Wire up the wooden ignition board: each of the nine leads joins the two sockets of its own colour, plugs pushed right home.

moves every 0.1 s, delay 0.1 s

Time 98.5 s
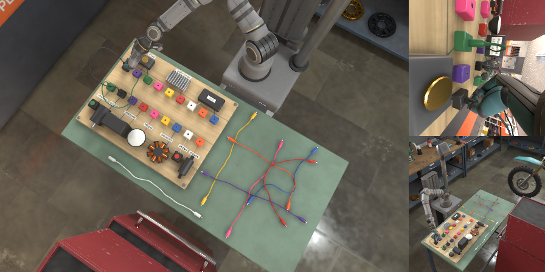C576 R418781398431569519474500403000t513531604i513549605m506538552e521712437

R500505502500481499500t505527486e497523511
R499503501t503521491i505476489
R499501500t501507498i502491497
R499500499t499499500i500500499
Rt499498500i500501500
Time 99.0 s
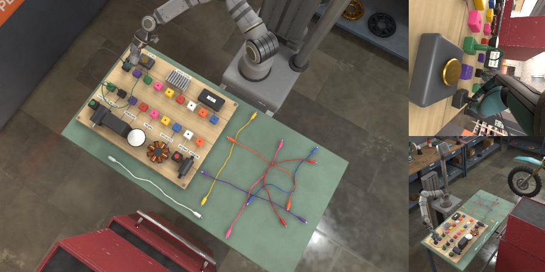C576 R418781399428569503496500400000t514532603i513551606m506538552e521720442

Ri500501500
R500499499t500498500i500501500
R500499499t500494500i500504499m500500501
Rt499491500i500505499m500500502
Rt499493501i500504500m500499506
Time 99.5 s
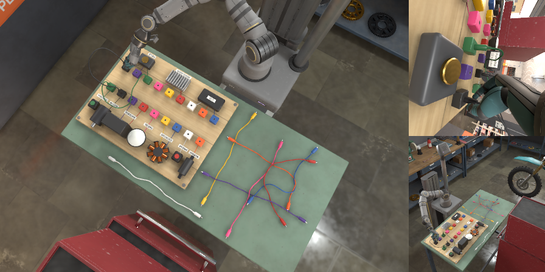C576 R417781399428570502497500400007t514526604i513555605m506538553e521720442

Rm500500505
R500499499t500497500i500502500m500500505
R503496499t500498500m500500504
R508492499m500499503
R512487499i500501500m500500503
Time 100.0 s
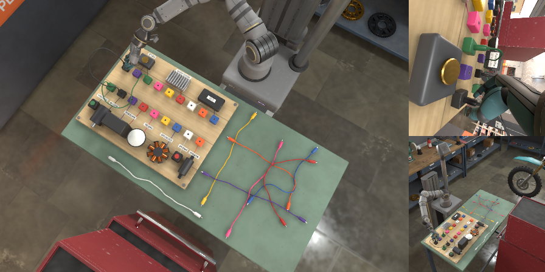C576 R418780399428570502497500400016t513519604i513559605m506537560e521720442

R516484499
R518480499
R520479499
R516482499
R511489499
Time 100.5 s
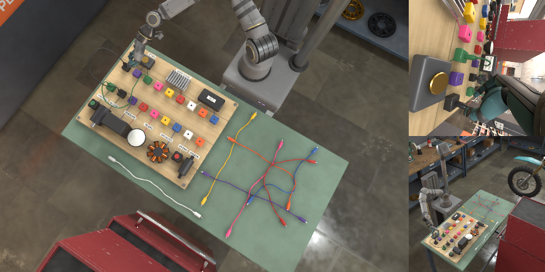C576 R424773398428570502497500400017t513519604i513560605m506537563e527714443

R505495499
hold
hold
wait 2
R504483499
R509467499
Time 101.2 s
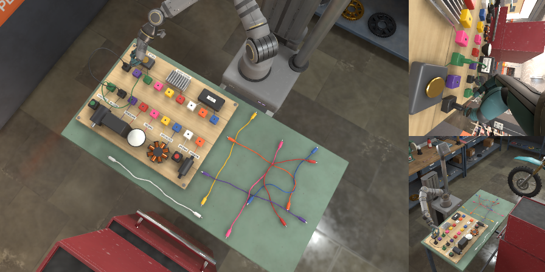C576 R426771398428570502497500400017t513519604i513560605m506537563e530711443

R513452499
R515448499
R515447499
R514449499
R510463498
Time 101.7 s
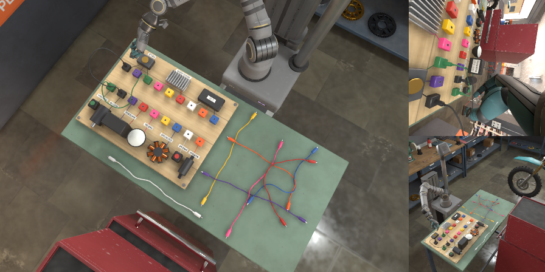C576 R432753398428570502497500400017t513519604i513560605m506537563e537703440

R506479498
hold
hold
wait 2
R499500498
R499499494499499500500
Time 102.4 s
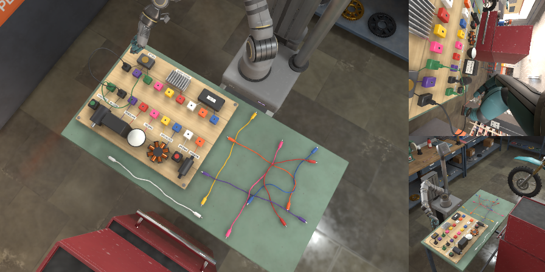C576 R434746398428570502497500400017t513519604i513560605m506537563e541699438

R499498484497498499500
R499496471494497497500
R500494456491495495500
R501492442487494493500
R505491428485491491500
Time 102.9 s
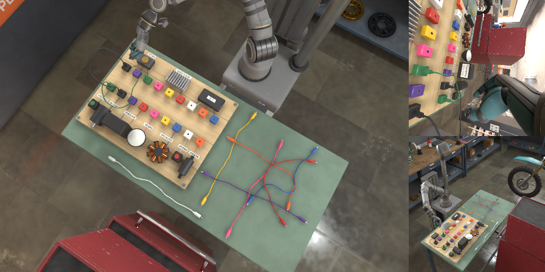C576 R433744388431572495501493400017t513519604i513560605m506537563e539699438

R510488415482490488500
R518486403480487485500
R527484393479485481500
R538482385478483478500
R550480379478481474500
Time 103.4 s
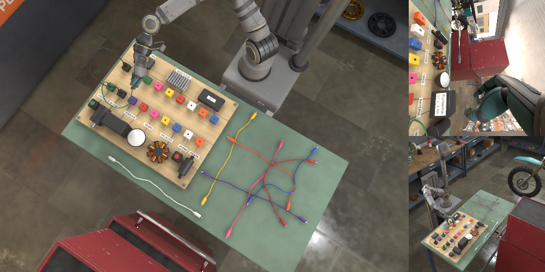C576 R439740352448578466512467406017t513519604i513560605m506537563e527702433

R564477376479479470500
R578475376481477466500
R593473379483475462500
R605472385486474459500e469515436
R613471391489474458500e476515430
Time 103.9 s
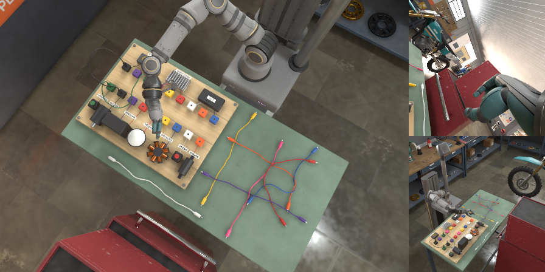C576 R467730302497577436516437424017t513519604i513560605m506537563e510707416

R617472398492477457500e484513425
R615474403496482458500
R609479406500490460500
R602487409505498464500e512509423
R596497413510506468500e523504425
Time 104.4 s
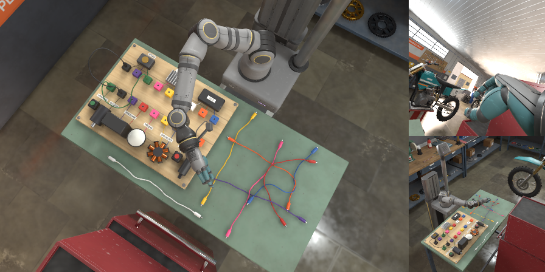C576 R512720261553556436495427432017t513519604i513560605m506537563e503712388

R593509420515511473500e532501430
R591520431520514478500e537501437
R591529444523515482500e541501443
R591534459525514486500e544500451
R590537473526513489500e546500457
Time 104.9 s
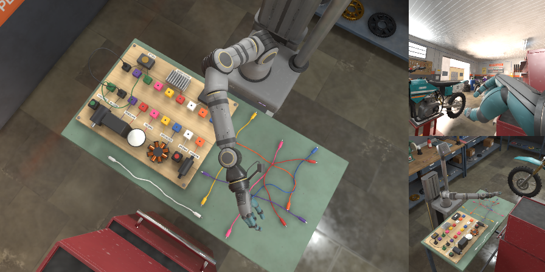C576 R548725231562549439462450422017t513519604i513560605m506537563e514713360

R587539486527510492500e546500464
R582539497526508495500
R575536506524506497500
R566532512522505499500
R556527515519504500500
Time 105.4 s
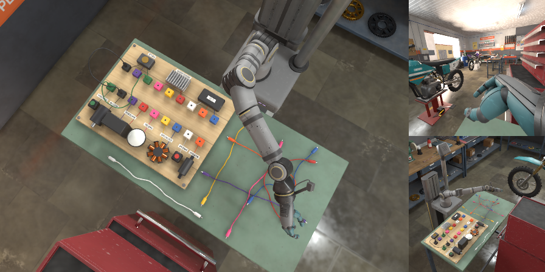C576 R581740227561561450448483416017t513519604i513560605m506537563e531713345

R546522516516503500500e528498490
R535516514512502500500e522497494
R523510510508501500500
R512505506
hold
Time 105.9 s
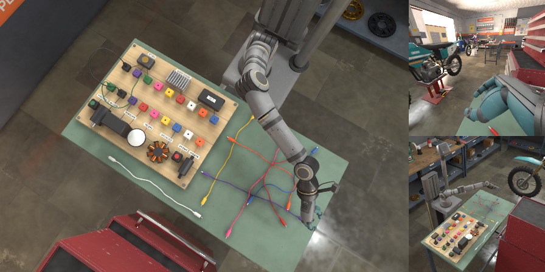C576 R598748231560569460445499416017t513519604i513560605m506537563e542713341

hold
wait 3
R498499501
R498498502
hold
hold
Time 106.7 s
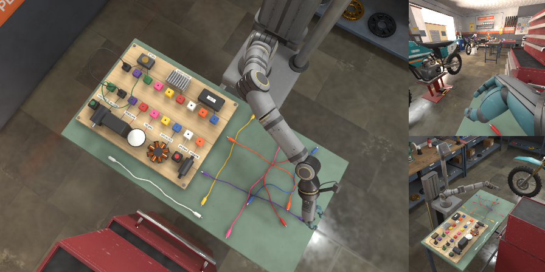C576 R598748232560570461445500416017t513519604i513560605m506537563e542713341

hold
R499517501
R499534501
R499546501
R499545500
R499536500
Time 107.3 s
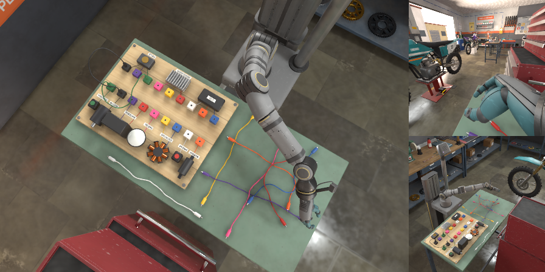C576 R598756232560570461445500416017t513519604i513560605m506537563e542714340

R499527501
R499518501
R499511501
hold
hold
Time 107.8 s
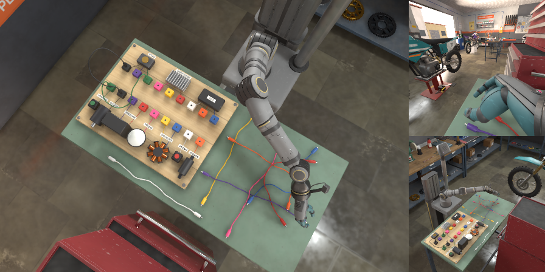C576 R598767232560570461445500416017t513519604i513560605m506537563e542717338

hold
hold
hold
R499513500
R499527500500500501500
R500543501
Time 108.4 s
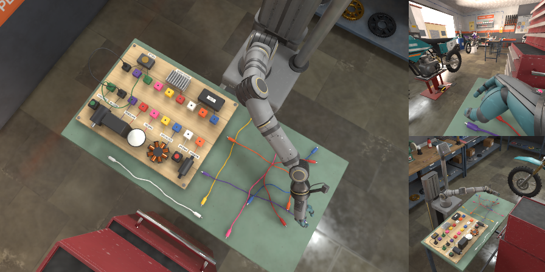C576 R598769232560570461445500416017t513519604i513560605m506537563e542718338

R500550501501501501500e502525490
R500548501e501527490
R499541501
R499529501
R499520501
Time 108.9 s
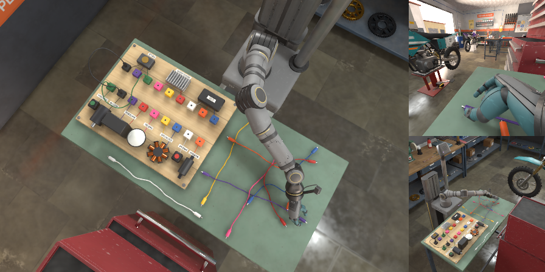C576 R599787232559571461445500417017t513519604i513560605m506537563e543726334

R499511500
R499507500
hold
hold
hold
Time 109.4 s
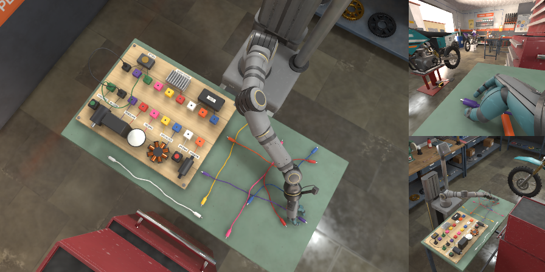C576 R598792232559571461445500417017t513519604i513560605m506537563e543730333

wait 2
R499502501
R499504501t500503500i500498500
Rt500505500i500496500
R500502501i500496500
R500502501t500504500i500495500
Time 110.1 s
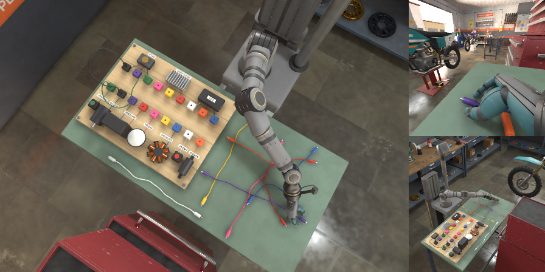C576 R598793232559571461445500417013t513522604i513558605m506537563e543730333

R500502501t499504500i500495500
Rt499504500i500494500
Rt499504500i500494500
Rt499504500i500493500
Rt499504500i500492499
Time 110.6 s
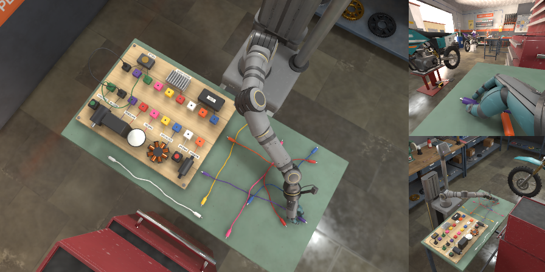C576 R598792232559571461444500417006t513527605i513554606m506537563e543731333

Rt499505500i500491499
Rt499502500
Rt500508497i501489496m500500499
Rt501515494i503482493m500500497
Rt502521491i504478490
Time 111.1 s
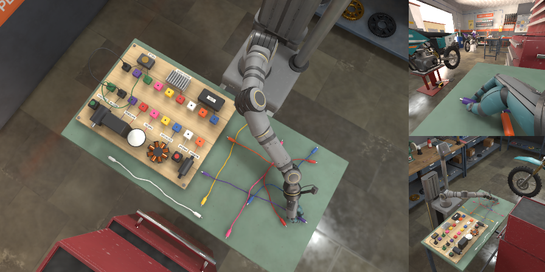C576 R598792232559571461444500417002t513529605i513549606m506537562e543731333

Ri504480490m500500497
Rt501521491i504478490m500500497
Rt501520492
hold
Rm500500497
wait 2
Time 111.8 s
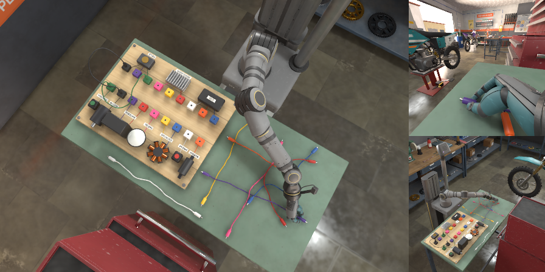C576 R598793232559571461444500417001t514530604i514549606m506537556e543731333

R500497501m500500498
R500492501
R499482502
R497471503500500501500t501514495i503484494m500501498
R492459508502501504500t501509497i502489496
R487450513504501507500e495461516
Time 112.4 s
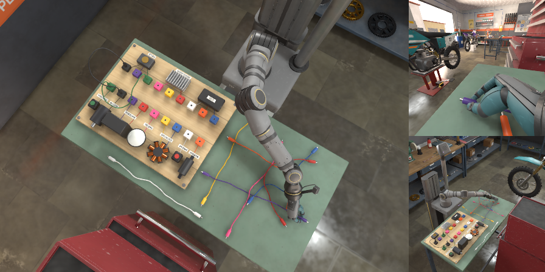C576 R598789233559571461445500417001t513530604i514549606m506538553e543727334

R480443520506502510500t501510497e492456522
R475439525508502511500e489455527
R472437529509502512500t501513496i501487496e489456530
R472436531509502513500t502515495i502485495e490460531
R471437531509502513500t502517494i502483493
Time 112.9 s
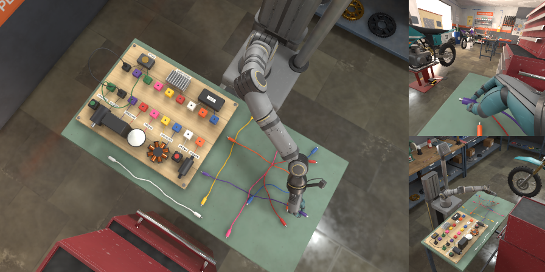C576 R591767240549580465442500418002t513529604i514549606m506538552e540711343

R471437531510502513500t503518493i503481492m500500501
R471437531510502513500t503520492i504479491
R471436531510502513500t503521491i504479490
R471436531510502513500
R470436530510502513500t503521492
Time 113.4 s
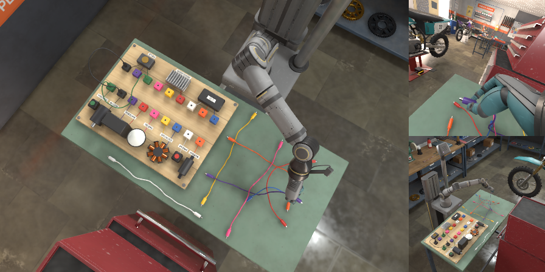C576 R579743253533591475440500420001t513529604i514548606m506538553e538698355

R470436530510502512500
R470436530510502512500
R469436531509502512500
R468438532509502512500
R466442535510502512500
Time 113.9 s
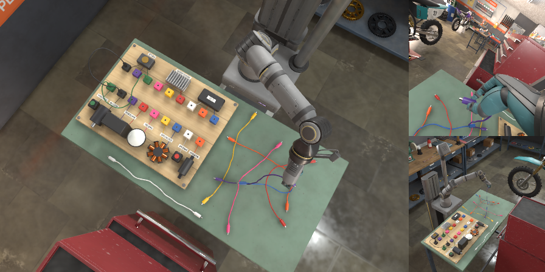C576 R568719265517598487438500422001t513529605i514548606m506538553e540691362

R463447538510503512500
R459456543510503513500
R455465548510503513500
R452477553510503513500
R450486555510503512500
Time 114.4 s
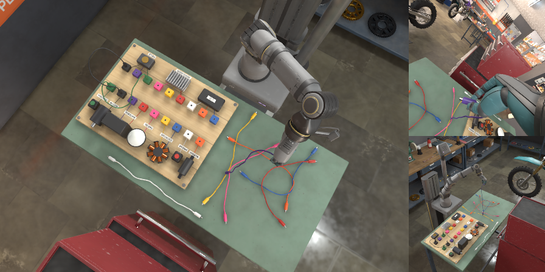C576 R554699281500600499435500424001t513529605i514548606m506538553e543687369

R451494556511503512500e495487549
R451501555511503512500e486494545
R451508554511503512500e474501540
R449514552511503512500e467507538
R448522548510503512500e465511536
